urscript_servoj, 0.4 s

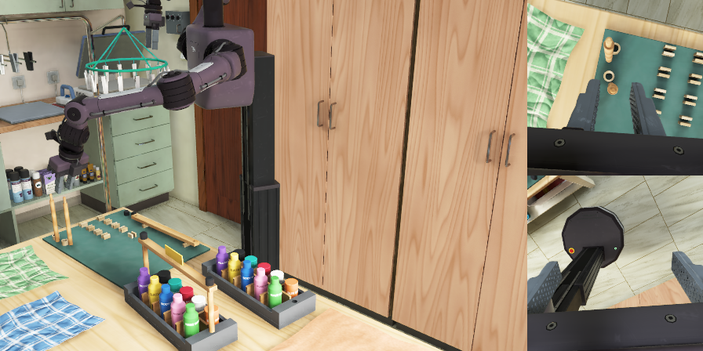R joints 46 142 13 140 -82 74 133, 223 -284 565, 12 6 -99, 2 -100 -6, 110. L joints 80 45 -93 75 -56 7 -116, 618 207 208, 23 -35 -91, -83 -56 0, 30. Torso joints 924. Base. Camera 636 1920 827, -35 -87 -34, -93 37 0
servoj([0.8101, 2.4832, 0.2206, 2.4432, -1.4300, 1.2886, 2.3144]) # right
rq_move(0) # right
servoj([1.3990, 0.7864, -1.6180, 1.3069, -0.9840, 0.1224, -2.0266]) # left
rq_move(187) # left
set_torso([0.924])
set_base([0.000, 0.000, 0.0000])

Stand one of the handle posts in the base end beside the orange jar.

servoj([0.8112, 2.4836, 0.2196, 2.4433, -1.4309, 1.2893, 2.3128]) # right
servoj([1.3977, 0.7581, -1.6270, 1.2668, -0.9816, 0.1418, -2.0581]) # left
set_base([0.000, 0.000, -0.0001])
